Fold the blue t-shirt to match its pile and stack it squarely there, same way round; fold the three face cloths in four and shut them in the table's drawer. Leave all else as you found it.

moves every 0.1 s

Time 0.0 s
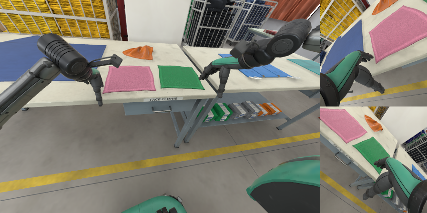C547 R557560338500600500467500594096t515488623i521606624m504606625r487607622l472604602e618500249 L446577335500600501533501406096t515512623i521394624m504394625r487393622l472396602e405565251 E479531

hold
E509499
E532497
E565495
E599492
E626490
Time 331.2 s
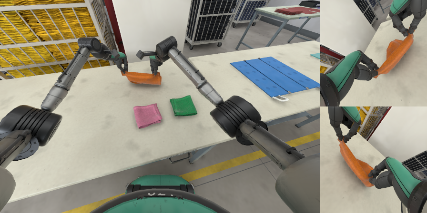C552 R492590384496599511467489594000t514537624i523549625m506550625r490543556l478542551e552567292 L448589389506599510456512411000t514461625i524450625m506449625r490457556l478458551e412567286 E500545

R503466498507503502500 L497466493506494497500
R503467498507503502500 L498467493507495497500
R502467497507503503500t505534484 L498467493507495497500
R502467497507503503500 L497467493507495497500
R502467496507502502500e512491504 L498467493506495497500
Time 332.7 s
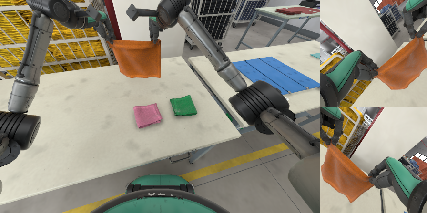C552 R493548381490591541477458588000t514537624i524550626m506551625r490543556l478542551e563557296 L447547381512591540476542412000t514461625i524450626m506449625r490457556l478458551e403564281 E500545

hold
hold
hold
hold
hold
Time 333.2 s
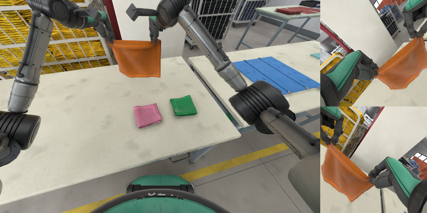C552 R493548381490591541477458588000t514537624i524550626m506551625r490543556l478542551e563557296 L447547381512591540476542412000t514461625i524450626m506449625r490457556l478458551e403564281 E500545

hold
hold
hold
hold
hold
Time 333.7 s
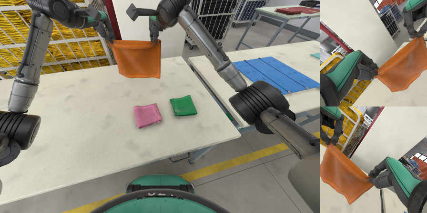C552 R493548381490591541477458588000t514537624i524550626m506551625r490543556l478542551e563557296 L447547381512591540476542412000t514461625i524450626m506449625r490457556l478458551e403564281 E500545

hold
hold
hold
hold
hold
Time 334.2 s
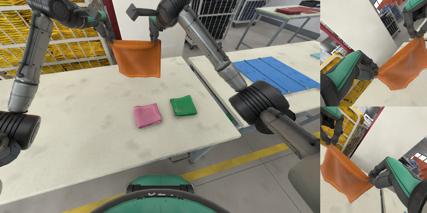C552 R493548381490591541477458588000t514537624i524550626m506551625r490543556l478542551e563557296 L447547381512591540476542412000t514461625i524450626m506449625r490457556l478458551e403564281 E500545

hold
hold
hold
hold
hold
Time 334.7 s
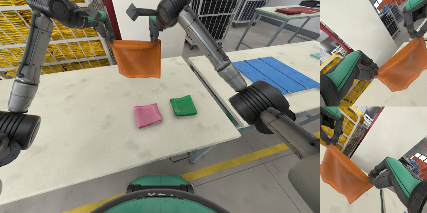C552 R493548381490591541477458588000t514537624i524550626m506551625r490543556l478542551e563557296 L447547381512591540476542412000t514461625i524450626m506449625r490457556l478458551e403564281 E500545

hold
hold
hold
hold
hold
